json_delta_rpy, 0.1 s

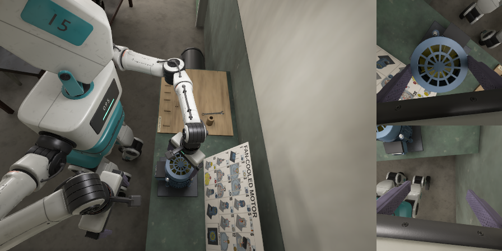R 309 -315 357, 0 0 -100, 0 -100 0, 128. L 466 -97 216, -8 -11 -99, -85 53 1, 121. Base. Camera 475 -338 1019, -2 47 -88, 97 22 9

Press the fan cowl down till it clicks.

{"left": {"position": {"x": 0.5, "y": 0.3, "z": -2.5}, "grip": 0.90}}
